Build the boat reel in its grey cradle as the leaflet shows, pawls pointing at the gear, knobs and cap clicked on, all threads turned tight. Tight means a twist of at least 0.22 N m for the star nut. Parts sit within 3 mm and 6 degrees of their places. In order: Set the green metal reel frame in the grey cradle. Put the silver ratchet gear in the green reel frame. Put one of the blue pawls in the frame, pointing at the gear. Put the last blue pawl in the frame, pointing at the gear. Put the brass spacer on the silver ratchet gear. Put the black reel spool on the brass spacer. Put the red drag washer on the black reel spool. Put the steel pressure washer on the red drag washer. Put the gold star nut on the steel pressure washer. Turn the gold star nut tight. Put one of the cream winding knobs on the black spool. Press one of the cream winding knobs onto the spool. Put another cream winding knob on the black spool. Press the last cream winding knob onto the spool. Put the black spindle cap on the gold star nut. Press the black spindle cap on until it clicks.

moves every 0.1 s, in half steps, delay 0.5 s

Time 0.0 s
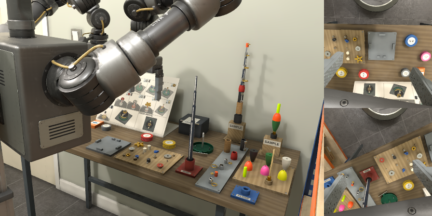C518 R489566477500600500426500567110e534486434 L444563523500600500425500566110e396484561

hold
B500500496
B500500486
B500500472
R501500497 B500500458
L503500497 B500500446
R503500497 L503500497 B500500436
R501500497 B500500429
B500500424
B500500421
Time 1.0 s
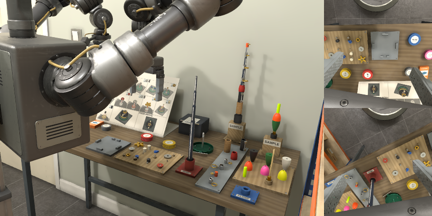C518 R492566471500600500430500572110e533486425 L450563520500600500430500571110e405484561

B500500421
L500498497 B500500425
B500500430
B500500439
L499500501 B500500450
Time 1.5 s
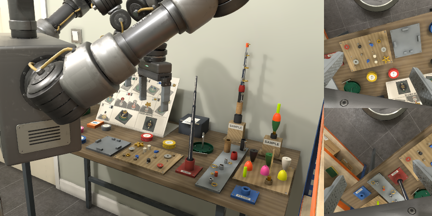C518 R498566444500600500453500588110e526486392 L472563503500600500453500588110e437484556

B500500462
L499500504 B500500476
B500500490
R499500504 L499500504
L498500503
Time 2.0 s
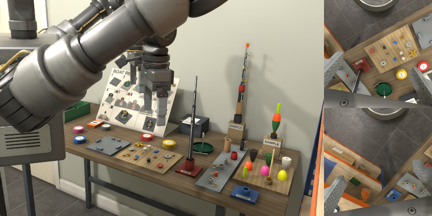C518 R498566422500600500474500597110e512486364 L485563485500600500473500596110e464484545

hold
hold
hold
L511510528500486500460e484496518
L523522560500470500460e468490536
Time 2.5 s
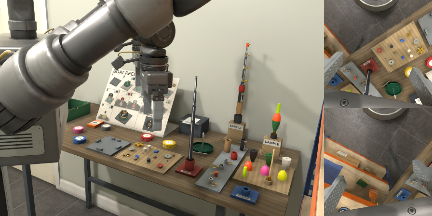C518 R497566420500600500477500597110e509486359 L487563483500600500476500597110e469484542

L532530587500458500460e463498549
L535534597500452500460e466506552
L540536600500450500460e471514551
L542536597500450500461e481524548
L550538593501448498500
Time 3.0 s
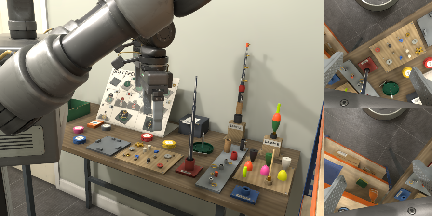C518 R497566420500600500477500597110e509486359 L489566491500600500463500593095e466483546

L555542589501448498500
L564544581501448498500
L573548573501448498500
L580550563501448498500
L586550552500450500500
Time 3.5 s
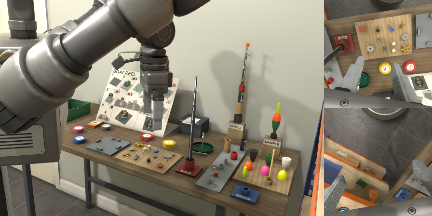C518 R497566420500600500477500597110e509486359 L501575515499600500426500568034e460489558

L592550544500450500500
L596552535501452498500
L597552528501454498500
L598554526501454498500
L598556526501454498500
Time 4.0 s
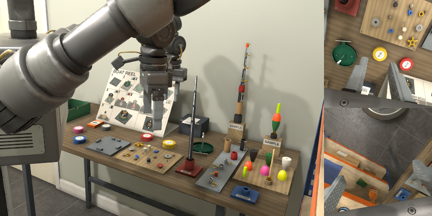C518 R497566420500600500477500597110e509486359 L520588533499600499404499528034e467500561

L590560523501458498500
L565564514501470498500
L536564505501484498500
L516542499
L504516498
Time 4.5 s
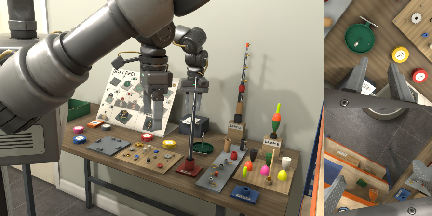C518 R497566420500600500477500597110e509486359 L545602541499600500401499487034e483515548

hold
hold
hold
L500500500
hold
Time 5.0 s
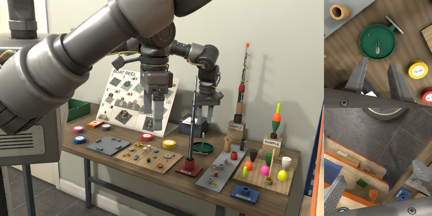C518 R497566420500600500477500597110e509486359 L551612542499600500403500476034e491527538

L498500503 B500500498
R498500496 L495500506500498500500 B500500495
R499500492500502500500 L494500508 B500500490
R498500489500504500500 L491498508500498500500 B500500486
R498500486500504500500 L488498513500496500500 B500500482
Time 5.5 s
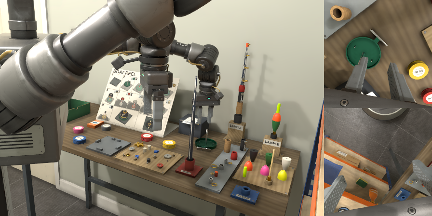C518 R497566420500600500477500597110e509486359 L551612542500600500403500476034e491527539

R497500488500504500500 L485498521 B500500480
R497498490 L481500528500496500500 B500500478
R497498493500502500500 L476500535500494500500 B500500478
L473500537500492500500 B500500479
L471500538500492500500 B500500481
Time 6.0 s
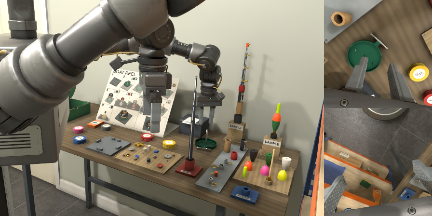C518 R496566415500600500482500598110e506487354 L554612539500600500402500478034e493526539

R501500503 L472500539500492500500 B500500483
R501500505500498500500 L476500537500494500500 B500500486
R502500508 L479500532500494500500 B500500490
R503500511500496500500 L481500526500494500500 B500500494
R505500512 L483500523
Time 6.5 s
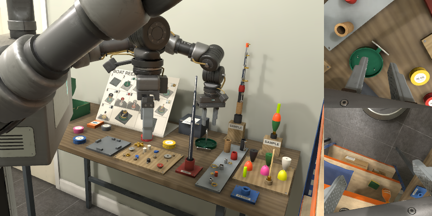C518 R494566405500600500492500600110e499487344 L555612536500600500402500480034e496525542

R503500511500496500500 L486500522500496500500
R501500510 L489500517
R502500505 L492500510
hold
hold
